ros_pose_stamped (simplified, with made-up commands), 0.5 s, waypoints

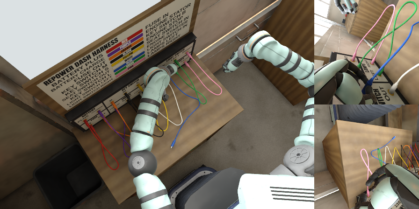R 520 -364 164, 57 -31 -76, -22 84 -50, 10, tips 14 23 90, 15 56 92, 6 36 62. L 643 -140 118, 39 2 -92, -5 100 0, 1, tips 15 -29 90, 15 -47 92, 6 -38 53. Base. Camera 302 155 1075, 25 -18 -95, -59 -81 0
right_pose: {position: {x: 0.5204, y: -0.3635, z: 0.1643}, orientation: {x: -0.183, y: 0.921, z: -0.221, w: 0.265}}
right_gripper: {position: 0.0105}
right_thumb: {thumb_x: 0.0142, thumb_y: 0.0229, thumb_z: 0.0901}
right_index: {index_x: 0.0146, index_y: 0.0558, index_z: 0.0917}
right_middle: {middle_x: 0.0055, middle_y: 0.0361, middle_z: 0.0617}
left_pose: {position: {x: 0.6427, y: -0.1396, z: 0.1180}, orientation: {x: -0.026, y: 0.980, z: 0.004, w: 0.197}}
left_gripper: {position: 0.0010}
left_thumb: {thumb_x: 0.0147, thumb_y: -0.0287, thumb_z: 0.0895}
left_index: {index_x: 0.0154, index_y: -0.0469, index_z: 0.0915}
left_middle: {middle_x: 0.0055, middle_y: -0.0377, middle_z: 0.0525}
base: {forward: 0.0000, left: 0.0000, turn_left: 0.000}

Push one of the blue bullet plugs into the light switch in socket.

right_pose: {position: {x: 0.5203, y: -0.3636, z: 0.1643}, orientation: {x: -0.183, y: 0.921, z: -0.221, w: 0.265}}
right_gripper: {position: 0.0106}
right_thumb: {thumb_x: 0.0150, thumb_y: 0.0229, thumb_z: 0.0900}
right_index: {index_x: 0.0147, index_y: 0.0557, index_z: 0.0918}
right_middle: {middle_x: 0.0056, middle_y: 0.0361, middle_z: 0.0619}
left_pose: {position: {x: 0.6479, y: -0.1395, z: 0.1179}, orientation: {x: -0.026, y: 0.980, z: 0.004, w: 0.197}}
left_gripper: {position: 0.0000}
left_thumb: {thumb_x: 0.0152, thumb_y: -0.0359, thumb_z: 0.0865}
left_index: {index_x: 0.0167, index_y: -0.0384, index_z: 0.0865}
base: {forward: 0.0001, left: 0.0000, turn_left: 0.000}
